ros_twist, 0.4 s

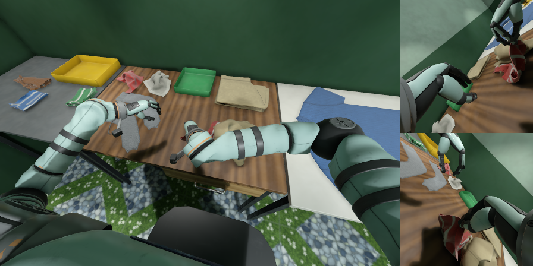R 413 144 931, 27 14 -95, 85 43 30, 0, tips 10 34 104, 17 33 102, 2 40 106. L 462 304 951, 35 -31 -88, -68 57 -47, 22, tips 13 -22 104, 18 -57 105, 4 -57 105. Base. Head 14 49. Camera 120 22 1383, 56 16 -81, 25 -97 -2

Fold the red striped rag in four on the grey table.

right_twist: {linear: {x: 0.018, y: 0.034, z: 0.067}, angular: {x: 0.06, y: -0.11, z: 0.00}}
right_gripper: {position: 0.000}
right_thumb: {thumb_x: 0.000, thumb_y: 0.000, thumb_z: 0.000}
right_index: {index_x: 0.000, index_y: 0.000, index_z: 0.000}
right_middle: {middle_x: 0.000, middle_y: 0.000, middle_z: 0.000}
left_twist: {linear: {x: 0.000, y: 0.000, z: 0.000}, angular: {x: 0.00, y: 0.00, z: 0.00}}
left_gripper: {position: 0.022}
left_thumb: {thumb_x: 0.000, thumb_y: 0.000, thumb_z: 0.000}
left_index: {index_x: 0.000, index_y: 0.000, index_z: 0.000}
left_middle: {middle_x: 0.000, middle_y: 0.000, middle_z: 0.000}
cmd_vel: {linear: {x: 0.000, y: 0.000}, angular: {z: 0.000}}
head: {pan: 0.00, tilt: 0.00}
